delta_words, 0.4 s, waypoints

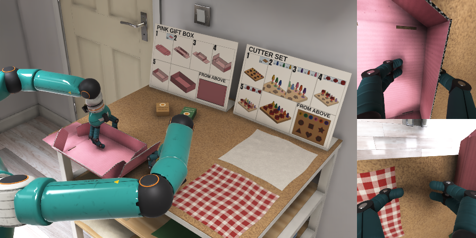R -44 845 1002, -23 96 19, -73 -29 62, 47, tips 0 -32 129, 12 31 131, -12 32 131. L -266 868 1264, 14 97 17, 63 -23 75, 55, tips 0 35 146, 12 -36 147, -12 -38 147. Base. Camera 897, 0 53 85, 100 0 0

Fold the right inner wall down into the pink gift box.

R right 1 open 1t500500501i500500500m500500500 L left 1 down 2 tipaway 0 open 46t500524500i500476498m500478499 B500500500
